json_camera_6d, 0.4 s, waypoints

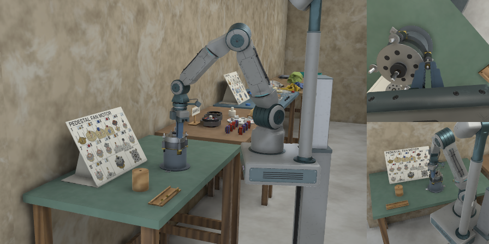R -18 61 1939, -2 98 21, 39 20 -90, 10. Base. Camera 1450, 1 -98 -21
{"arm": {"position": [-0.018, 0.061, 1.939], "rotation": [0.919, -0.061, 0.390, 0.394, 0.200, -0.897], "gripper": 0.010}, "base": [0.000, 0.000, 0.000]}

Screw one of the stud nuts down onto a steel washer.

{"arm": {"position": [-0.017, 0.060, 1.938], "rotation": [0.918, -0.061, 0.391, 0.395, 0.198, -0.897], "gripper": 0.020}, "base": [0.000, 0.000, 0.001]}
